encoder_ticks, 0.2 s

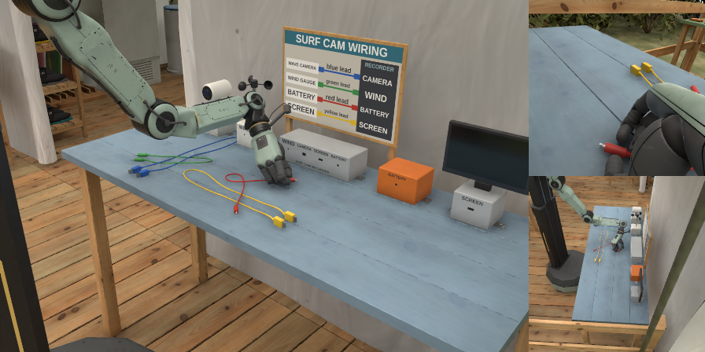R joints -15 30 60 -45 -102 145, 671 -28 801, 40 -28 -87, -58 -82 0, 10, tips 22 35 129, 24 77 130, 8 52 89, -14 48 79. Torso joints 652. Base. Camera -88 -1258 1491, 44 80 -42, 88 -48 0
1879,2386,2729,1541,892,3703,10,22,35,129,24,77,130,8,52,89,-14,48,79,652,0,0,2048

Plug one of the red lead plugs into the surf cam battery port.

1879,2386,2729,1541,892,3703,4,22,41,129,25,72,130,8,52,89,-14,48,79,652,0,0,2048
